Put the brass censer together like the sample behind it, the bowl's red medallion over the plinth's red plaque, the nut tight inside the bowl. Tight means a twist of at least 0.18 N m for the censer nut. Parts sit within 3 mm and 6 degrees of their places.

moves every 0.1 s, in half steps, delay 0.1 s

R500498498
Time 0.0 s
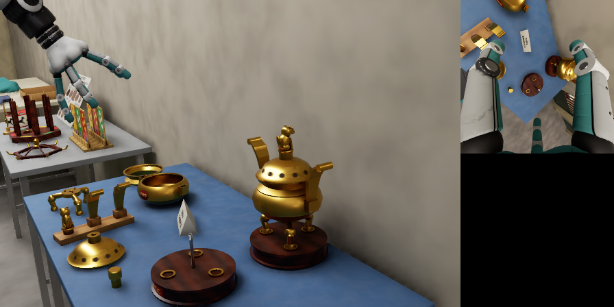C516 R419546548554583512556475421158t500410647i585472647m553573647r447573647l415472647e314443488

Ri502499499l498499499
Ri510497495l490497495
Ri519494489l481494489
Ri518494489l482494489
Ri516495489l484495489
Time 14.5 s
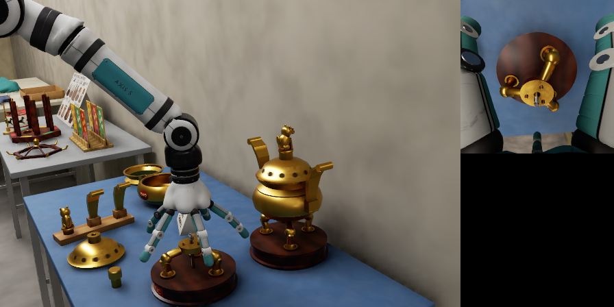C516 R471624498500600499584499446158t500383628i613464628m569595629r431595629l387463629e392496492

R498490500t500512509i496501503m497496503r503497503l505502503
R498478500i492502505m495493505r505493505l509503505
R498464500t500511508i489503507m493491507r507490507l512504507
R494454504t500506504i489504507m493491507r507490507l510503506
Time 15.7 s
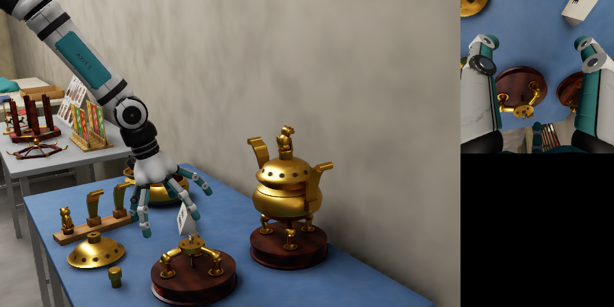C516 R458614525529595507594472481158t500405643i587472644m555576643r445576643l412472644e378475503

R466506562497466490500t500495497i508497496m504506497r496506497l492497496
R475504546498476496500l495498497
R484502525498486500500t500496498
R493500509
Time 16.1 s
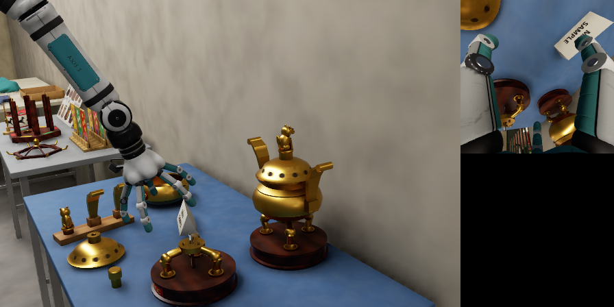C516 R451615538533593512594466503158t500401641i593470641m558579642r442579641l407469641e375473509

R498498500t500499500
hold
hold
B501503500
B505513500
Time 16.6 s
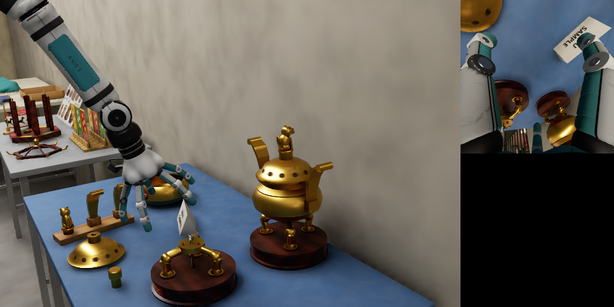C516 R451615538533594512594466505158t500400640i595469640m558581641r442581641l405469641e375474510

B511527499
B516539499
B519548499
B520553500
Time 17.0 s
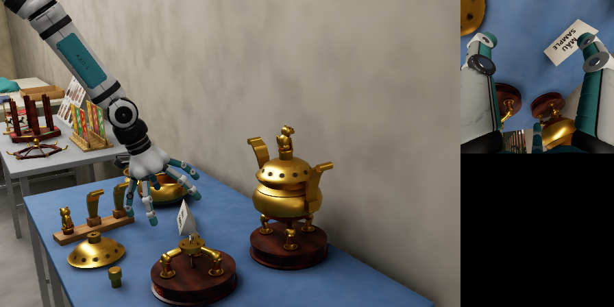C516 R454615548533594512594466504158t500400640i595469640m558581641r442581641l405469641e378474520

B521554499
B520550499
R498496496 B517543499
B512532500
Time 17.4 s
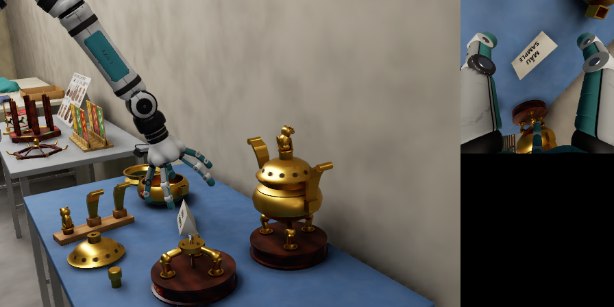C516 R462615573533594512594466504158t500400640i595469640m558581641r442581641l405469641e385474544

B507519500
hold
hold
hold
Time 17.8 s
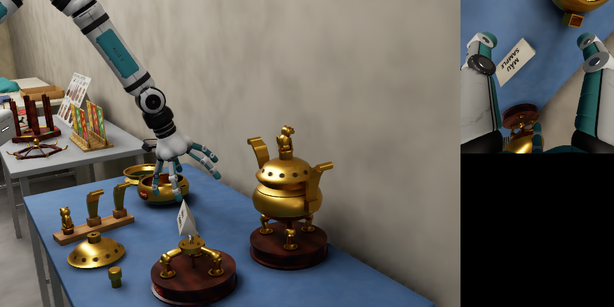C516 R465615582533594512594466504158t500400640i595469640m558581641r442581641l405469641e388473553

hold
hold
hold
hold
